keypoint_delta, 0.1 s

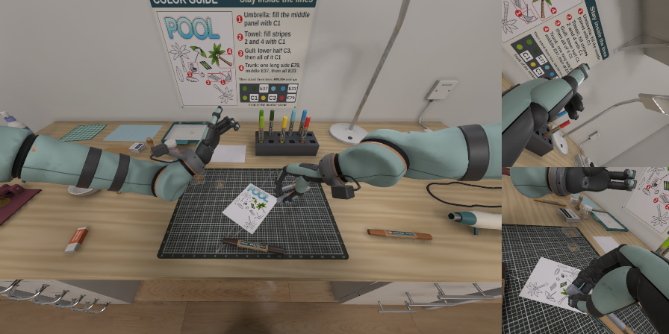R 76 326 239, -35 92 -19, -61 -7 79, 7, tips 12 29 105, 20 48 105, 6 48 105. L -28 201 338, 92 -38 -3, -3 1 -100, 0, tips 54 -80 67, 19 -58 82, 4 -59 87. Base. Head 0 23. Camera 430, 0 69 72, 100 0 0

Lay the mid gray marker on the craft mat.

R501521474543513520545515504t501515495i499493498m499492496 L500500500t500500500i500499501m500500500 B500500500
